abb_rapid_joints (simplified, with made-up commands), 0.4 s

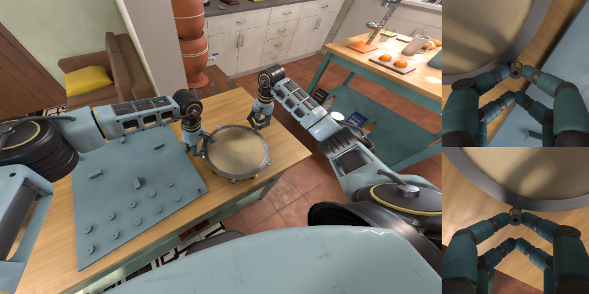R joints 46 43 -35 84 -124 105 153, 528 -330 64, 0 0 -100, 67 74 0, 10, tips 18 -13 130, 19 13 130, -19 6 128, -19 -6 128. L joints 91 6 -103 78 -87 78 -157, 472 -35 63, 0 0 -100, -67 75 0, 9, tips 19 13 130, 19 -12 131, -19 -7 128, -19 5 128. Torso joints 683. Base. Head -18 54. Camera 124 -24 553, 55 -17 -82, -30 -95 0
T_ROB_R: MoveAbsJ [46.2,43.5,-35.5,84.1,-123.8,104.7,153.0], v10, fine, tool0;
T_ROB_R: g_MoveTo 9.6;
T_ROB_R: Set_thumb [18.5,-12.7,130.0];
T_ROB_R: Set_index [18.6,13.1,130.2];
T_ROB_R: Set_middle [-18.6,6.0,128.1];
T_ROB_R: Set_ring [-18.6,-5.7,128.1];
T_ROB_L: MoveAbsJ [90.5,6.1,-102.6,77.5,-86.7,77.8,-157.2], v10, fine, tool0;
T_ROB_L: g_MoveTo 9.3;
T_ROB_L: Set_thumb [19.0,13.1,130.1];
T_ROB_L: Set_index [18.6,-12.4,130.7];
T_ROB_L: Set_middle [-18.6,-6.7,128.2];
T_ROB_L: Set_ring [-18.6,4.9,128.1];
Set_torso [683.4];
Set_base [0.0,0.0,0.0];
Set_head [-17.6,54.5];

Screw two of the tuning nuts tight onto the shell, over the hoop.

T_ROB_R: MoveAbsJ [45.6,43.5,-34.6,84.3,-124.0,105.0,158.0], v10, fine, tool0;
T_ROB_R: g_MoveTo 0.0;
T_ROB_R: Set_thumb [18.6,-3.1,126.4];
T_ROB_R: Set_index [18.6,-5.9,121.2];
T_ROB_R: Set_middle [-18.6,-4.1,122.0];
T_ROB_R: Set_ring [-18.6,4.3,123.1];
T_ROB_L: MoveAbsJ [90.4,6.0,-102.6,77.4,-87.1,77.6,-163.1], v10, fine, tool0;
T_ROB_L: g_MoveTo 0.0;
T_ROB_L: Set_thumb [18.0,4.1,127.1];
T_ROB_L: Set_index [19.6,3.6,123.7];
T_ROB_L: Set_middle [-18.6,1.3,124.2];
T_ROB_L: Set_ring [-18.6,-3.1,124.1];
Set_base [0.0,0.2,0.0];
